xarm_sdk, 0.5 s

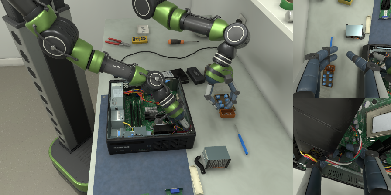R 591 113 841, 27 26 -93, -94 26 -20, 17, tips 0 -17 145, 12 17 147, -12 16 146. L 702 176 998, 44 -17 -88, -69 -69 -21, 22, tips 0 20 145, 12 -19 147, -12 -19 146. Camera 854 -419 1578, -46 54 -70, 76 65 0
right.set_servo_cartesian([590.5, 112.7, 841.2, -167.6, 18.1, -101.2])
right.set_gripper_position(112)
right.move_thumb(0.0, -16.8, 145.5)
right.move_index(11.5, 17.5, 146.5)
right.move_middle(-11.5, 16.3, 146.5)
left.set_servo_cartesian([702.3, 175.6, 998.2, -166.7, -24.8, -50.4])
left.set_gripper_position(145)
left.move_thumb(0.0, 19.9, 145.2)
left.move_index(11.5, -18.8, 146.6)
left.move_middle(-11.5, -18.7, 146.5)

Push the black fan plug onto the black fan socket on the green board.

right.set_servo_cartesian([580.0, 119.6, 848.9, -169.2, 16.2, -103.1])
right.set_gripper_position(127)
right.move_thumb(0.0, -20.0, 145.6)
right.move_index(11.5, 16.9, 147.0)
right.move_middle(-11.5, 16.6, 146.5)
left.move_middle(-11.5, -18.8, 146.4)
